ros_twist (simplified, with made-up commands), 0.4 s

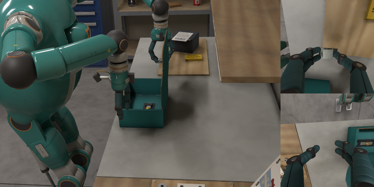R 365 -330 943, -1 0 -100, 0 100 0, 40, tips 0 -29 145, 12 28 146, -12 28 147. L 452 224 876, 0 0 -100, 100 7 0, 33, tips 0 25 145, 12 -25 147, -12 -25 147. Base. Camera 587 -1386 1602, -13 86 -49, 99 12 -6

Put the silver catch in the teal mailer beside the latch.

right_twist: {linear: {x: 0.000, y: 0.000, z: 0.000}, angular: {x: 0.00, y: 0.00, z: 0.00}}
right_gripper: {position: 0.039}
right_thumb: {thumb_x: 0.000, thumb_y: 0.000, thumb_z: 0.000}
right_index: {index_x: 0.000, index_y: 0.000, index_z: 0.000}
right_middle: {middle_x: 0.000, middle_y: 0.000, middle_z: 0.000}
left_twist: {linear: {x: -0.069, y: -0.247, z: 0.052}, angular: {x: 0.00, y: 0.01, z: -0.07}}
left_gripper: {position: 0.018}
left_thumb: {thumb_x: 0.000, thumb_y: 0.000, thumb_z: 0.000}
left_index: {index_x: 0.000, index_y: 0.000, index_z: 0.000}
left_middle: {middle_x: 0.000, middle_y: 0.000, middle_z: 0.000}
cmd_vel: {linear: {x: 0.000, y: 0.000}, angular: {z: 0.000}}
